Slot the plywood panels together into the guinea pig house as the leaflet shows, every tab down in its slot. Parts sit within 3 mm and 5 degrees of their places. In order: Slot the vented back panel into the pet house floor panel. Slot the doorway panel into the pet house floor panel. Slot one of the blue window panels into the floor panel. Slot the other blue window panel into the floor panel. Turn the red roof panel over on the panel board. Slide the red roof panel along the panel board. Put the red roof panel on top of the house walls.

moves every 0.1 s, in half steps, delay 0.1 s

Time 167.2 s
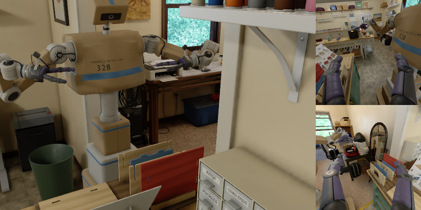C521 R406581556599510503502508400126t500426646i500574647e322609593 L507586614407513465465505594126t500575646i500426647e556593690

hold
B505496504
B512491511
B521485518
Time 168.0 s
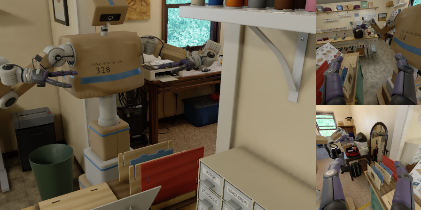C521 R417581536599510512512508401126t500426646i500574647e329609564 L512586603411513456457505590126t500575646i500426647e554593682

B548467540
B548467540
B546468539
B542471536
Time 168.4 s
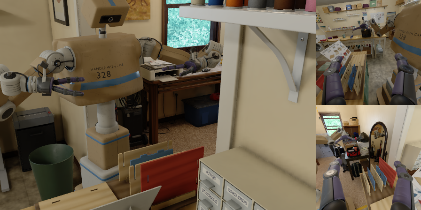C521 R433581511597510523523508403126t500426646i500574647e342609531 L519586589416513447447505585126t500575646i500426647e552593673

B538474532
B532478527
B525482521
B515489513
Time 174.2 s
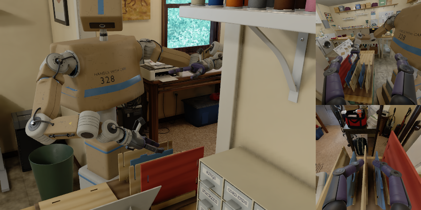C521 R501643512574551543549504413020t500482646i500518647e398615497 L527586580421513439440505579126t500575646i500426647e552593666

R502538504489498509500
R500528504491498507500
R498522502493498505500
R498510502
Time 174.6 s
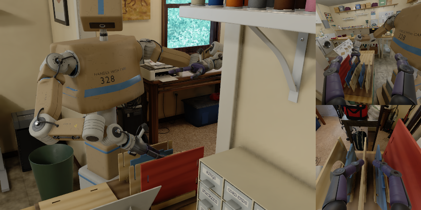C521 R501650513571557542550501414020t500482646i500518647e400615498 L527586580421513439440505579126t500575646i500426647e552593666

R498502502
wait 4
R498494502
hold
hold
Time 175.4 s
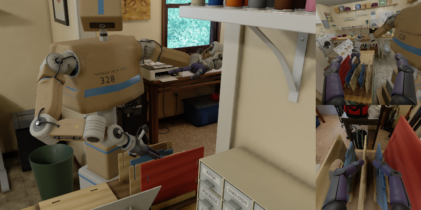C521 R501651513571557541550501414020t500482646i500518647e400615498 L527586580421513439440505579126t500575646i500426647e552593666

hold
R489492509
R482492518498502500500
R480502520
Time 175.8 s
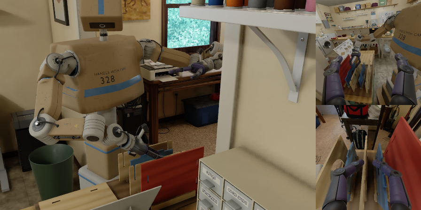C521 R500650514571558541550500413020t500482646i500518647e398616498 L527586580421513439440505580126t500575646i500426647e552593666

R484516516
R491522509
R496522503
R498512502
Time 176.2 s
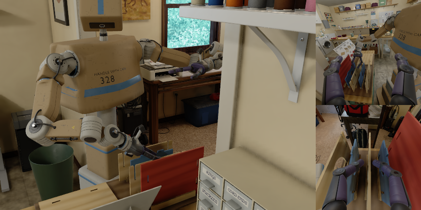C521 R498654516571558540550500413020t500482646i500518647e396618499 L527586580421513439440505579126t500575646i500426647e552593666

R498504502
hold
Rt500505500i500495500
hold
Rt500505500i500495500
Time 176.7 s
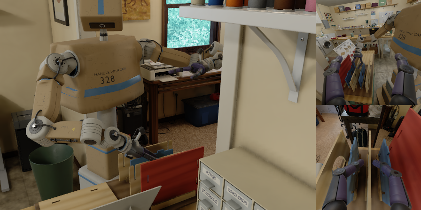C521 R498655516571558540550500413018t500482646i500517647e396618500 L527586580421513439440505580126t500575646i500426647e552593666

Rt500505500i500495500
Rt500505500i500495500
Rt500505500i500495500
Rt500505500i500495500
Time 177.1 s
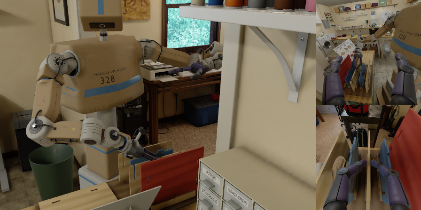C521 R498655516571558540550500413004t500490646i500511647e396618500 L527586580421513439440505579126t500575646i500426647e552593666

Rt500505497i500492496
Rt500515492i500477488
Rt500523485i500465476
Rt500525484i500464474
Rt500525485i500463475
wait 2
R498480502
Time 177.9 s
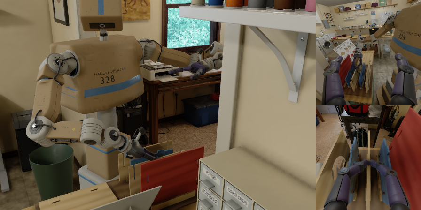C521 R498655516571558540550500413000t500493645i500508646e396618500 L527586580421513439440505580126t500575646i500426647e552593666

R498462500
R494444497
R487436494
R460446477
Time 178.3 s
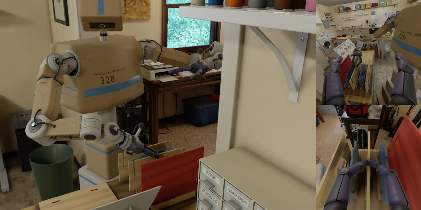C521 R497647515571558540549500413000t500493645i500508646e395615497 L527586580421513439440505580126t500575646i500426647e552593666

R435468458
R416486446
R410494443
R410498443
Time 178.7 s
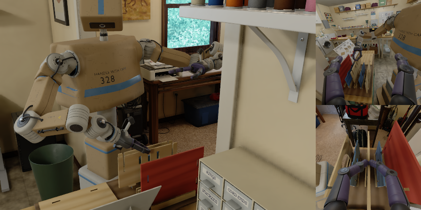C521 R484642506571558540549500413000t500493645i500508646e382609494 L526586580421513439440505580126t500575646i500426647e552593666

R410498441
R408496441
R412496443
R410498443
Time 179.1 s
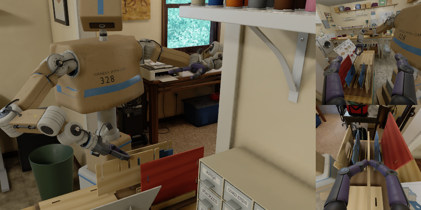C521 R466642494571558540549500413000t500493645i500508646e368602494 L526586579421513439440505579126t500575646i500426647e552593666

R412498443
R414498441
R418502442e487452488
R427504437e506454483
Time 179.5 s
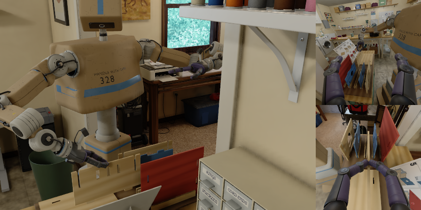C521 R448642481571557540549500413000t500493645i500508646e362592493 L526586579421513439440505579126t500575646i500426647e552593666

R435508436e531464476
R449516441e554474470
R465522457e564482471
R479524475e555488478
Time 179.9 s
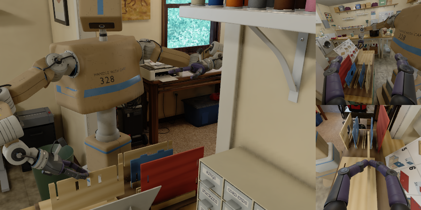C521 R436645468572557540549500413000t500493645i500508646e369586489 L526586579422513439439505579126t500575646i500426647e552593666

R491524489e538494488
R498516500e519498494
Re508502499
hold
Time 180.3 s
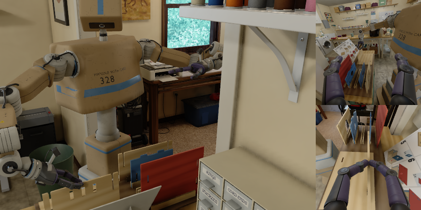C521 R434650465571557541550500413000t500493645i500508646e373586487 L526586579421513439440505579126t500575646i500426647e552593666

R501496506
hold
hold
hold
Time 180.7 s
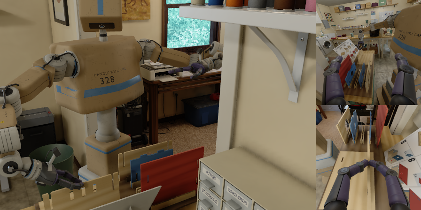C521 R434650465571558540550500413000t500493645i500508646e373586487 L526586579421513439440505580126t500575646i500426647e552593666

hold
R502498504
R502500504502502500500
R503500504504504500500
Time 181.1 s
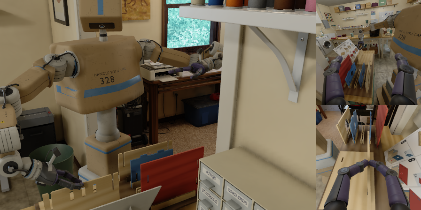C521 R434650465571558540549500413000t500493645i500508646e374586487 L526586579421513439440505580126t500575646i500426647e552593666

R503500504504504500500
R504500502504502500500e508496499
R502498502502502500500e504496498
R500498504502502500500e502498500
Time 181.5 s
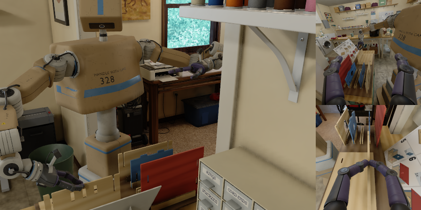C521 R435651465572557541548503412000t500493645i500508646e374586487 L526586579421513439440505580126t500575646i500426647e552593666

Re504502500
hold
hold
hold
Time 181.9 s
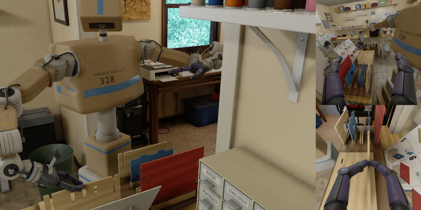C521 R435651464572557540547504412000t500493645i500508646e374586487 L526586579421513439440505580126t500575646i500426647e552593666

hold
R501494506
R503494508
hold
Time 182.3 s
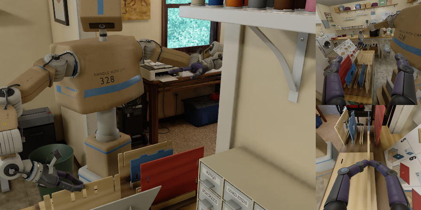C521 R435651465572557540547504412000t500493645i500508646e374586487 L526586579421513439440505580126t500575646i500426647e552593666

hold
hold
hold
R500496504
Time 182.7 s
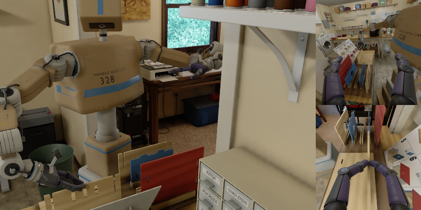C521 R435651465572557540547504412000t500493645i500508646e373586487 L526586579421513439440505580126t500575646i500426647e552593666

R498498504
R500502504e500496500
R499504506
R499504506
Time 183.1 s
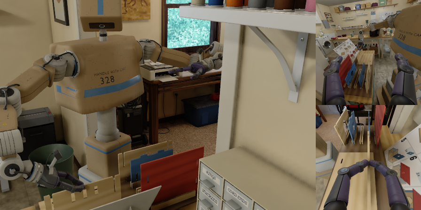C521 R435652465572557541547504412000t500493645i500508646e373586487 L526586579421513439440505580126t500575646i500426647e552593666

R500504504
R500506504
R498510504
R500496504500500500500
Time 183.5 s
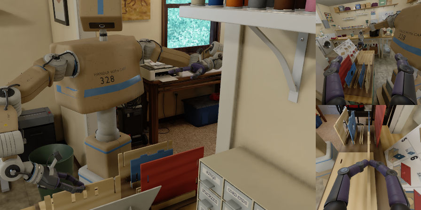C521 R436653465572556540547503412000t500493645i500508646e374586487 L526586580421513439440505579126t500575646i500426647e552593666

R498494504500500502500
hold
hold
hold
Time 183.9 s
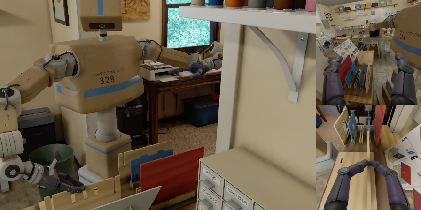C521 R435653465572557541547503412000t500493645i500508646e373586487 L526586579421513440440505580126t500575646i500426647e552593666

hold
R500490504
R500486504
hold
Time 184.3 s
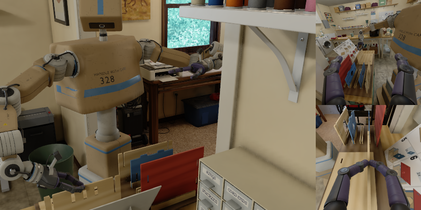C521 R435652465572557540547503412000t500493645i500508646e373585487 L526586579421513439440505579126t500575646i500426647e552593666

hold
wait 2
R501496506
hold
R501498506
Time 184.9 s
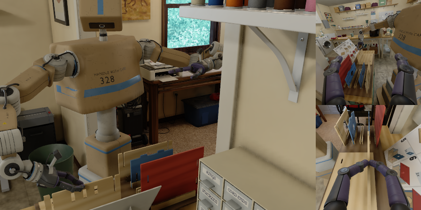C521 R435651465572557541547503412000t500493645i500508646e373585487 L526586579421513439440505580126t500575646i500426647e552593666

R502502504
R500504504
R500506504
R499506506
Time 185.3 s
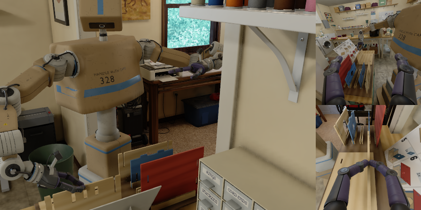C521 R436652465572556541547503412000t500493645i500508646e374586487 L526586579421513439440505579126t500575646i500426647e552593666

R499506506
R500506504
R500504504
hold
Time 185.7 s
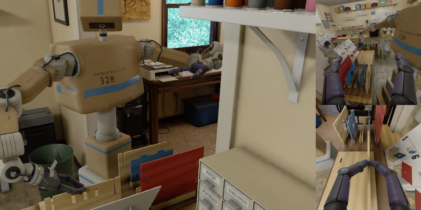C521 R436655465572556541547503412000t500493645i500508646e374587487 L526586579421513439440505580126t500575646i500426647e552593666

hold
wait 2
R502494504t500518490i500471482
Rt500506497i500489495
Rt500499500i500501500
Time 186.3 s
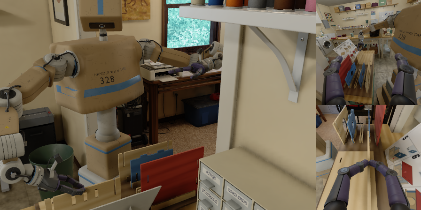C521 R436655465572557540547503412000t500493645i500509646e374587487 L526586579421513439440505579126t500575646i500426647e552593666

R499496506t500497500i500503500
Rt500497500i500503500
hold
hold
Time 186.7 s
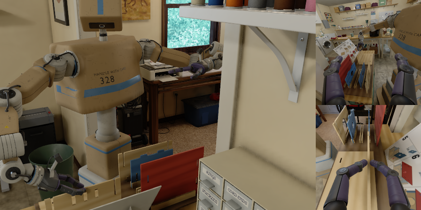C521 R436654465572557540547503412007t500489645i500512646e374587487 L526586579421513439440505580126t500575646i500426647e552593666

Rt500498500i500501500
Ri500501500
R500490504t500498500i500501500
R500480504t500498501
R499470506
R499460506i500501500
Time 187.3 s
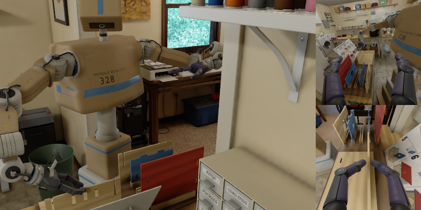C521 R436653465572557540547503412010t500486645i500513646e374586487 L526586579421513439440505580126t500575646i500426647e552593666

R501446508
R508438517
R521448541500500502500
R539466565498498502500t500497500i500503500
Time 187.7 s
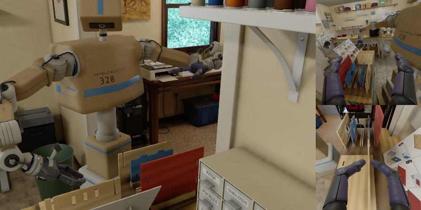C521 R436643466572557540547503412012t500485646i500514646e368583488 L526586579421513440440505580126t500575646i500426647e552593666

R549480582
R555490591498500500500
R555494591498500500500
R557496592
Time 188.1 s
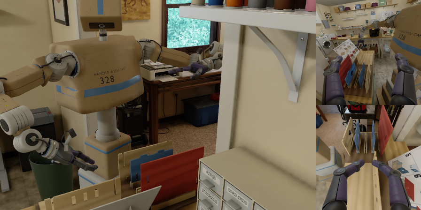C521 R447639482570559540548503412018t500482646i500517646e357580493 L526586579421513440440505580126t500575646i500426647e552593666

R555496591498500500500
R555496593e513510493
R555496591498498500500e524514489
R555498591498498500500e534524486
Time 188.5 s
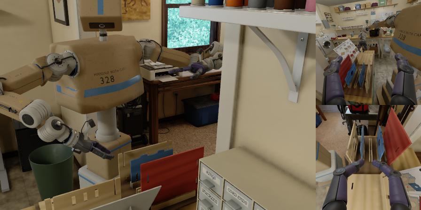C521 R457639498570560539548502412018t500482646i500517646e357581493 L526586579421513440440505580126t500575646i500426647e552593666

R555498591498498502500e540538487
R554496591e548544488
R554498589498500502500e558544487
R554498589
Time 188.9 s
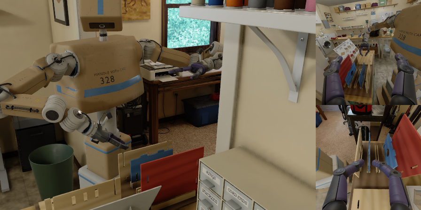C521 R468639516569561539549501413018t500482646i500517646e365588491 L526586579421513439440505580126t500575646i500426647e552593666

R552500583498498500500
R547508578498498502500
R543518564
R534528548498500500500
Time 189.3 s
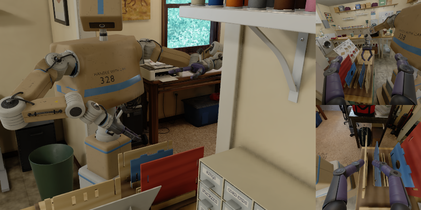C521 R479640533568562539549500413018t500482646i500517646e379597489 L526586580421513439440505580126t500575646i500426647e552593666

R521532529
R510528515
R503516506
hold
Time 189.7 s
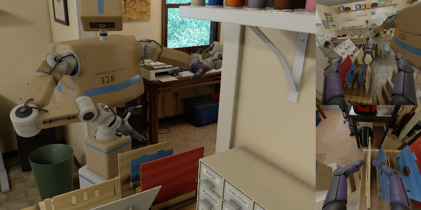C521 R485647540568563539550500413018t500482646i500517646e387604491 L527586580421513439440505580126t500575646i500426647e552593666

hold
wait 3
R496498498
hold
hold
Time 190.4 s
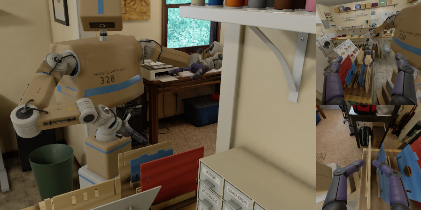C521 R485647540568563538549500413018t500482646i500517646e386604491 L527586580421513439440505579126t500575646i500426647e552593666

hold
R498508502
R498518502
R498526502
R498528500
